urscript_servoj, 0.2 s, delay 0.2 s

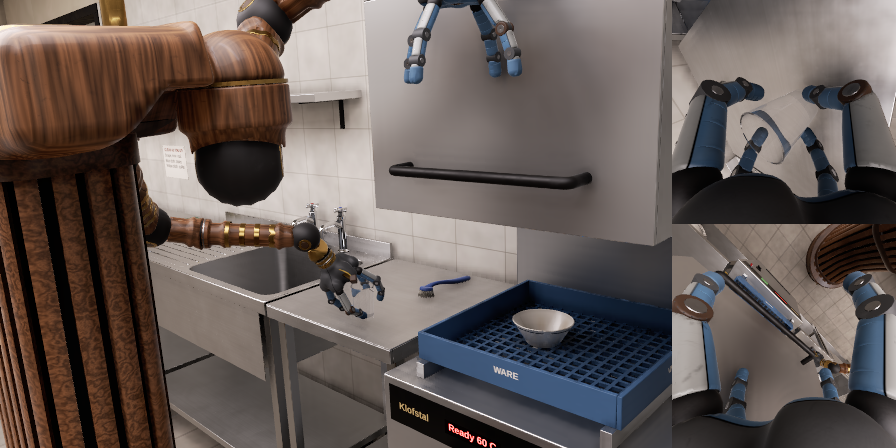R joints -51 117 55 109 51 110 17, 498 -311 685, 0 0 -100, 0 100 0, 195, tips 0 -110 179, 109 0 179, 0 109 179, -109 0 179. L joints 62 59 -103 99 37 -52 80, 785 269 50, 58 -15 -80, -73 -54 -42, 80, tips 0 48 179, 51 0 179, 0 -51 179, -51 0 179. Torso joints 505. Camera -389 -980 679, 64 74 -22, 74 -67 -7
servoj([-0.8948, 2.0404, 0.9623, 1.8984, 0.8930, 1.9139, 0.2967]) # right
rq_move(0) # right
set_thumb([0.000, -0.110, 0.179]) # right
set_index([0.109, 0.000, 0.179]) # right
set_middle([0.000, 0.109, 0.179]) # right
set_ring([-0.109, 0.000, 0.179]) # right
servoj([1.0896, 1.0326, -1.7947, 1.7337, 0.6414, -0.9111, 1.4028]) # left
rq_move(151) # left
set_thumb([0.000, 0.048, 0.179]) # left
set_index([0.051, 0.000, 0.179]) # left
set_middle([0.000, -0.051, 0.179]) # left
set_ring([-0.051, 0.000, 0.179]) # left
set_torso([0.505])

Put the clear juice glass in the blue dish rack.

servoj([1.0905, 1.0309, -1.7947, 1.7334, 0.6378, -0.9098, 1.4032]) # left
rq_move(173) # left
set_thumb([0.000, 0.046, 0.178]) # left
set_index([0.033, 0.000, 0.179]) # left
set_middle([0.000, -0.039, 0.179]) # left
set_ring([-0.045, 0.000, 0.179]) # left
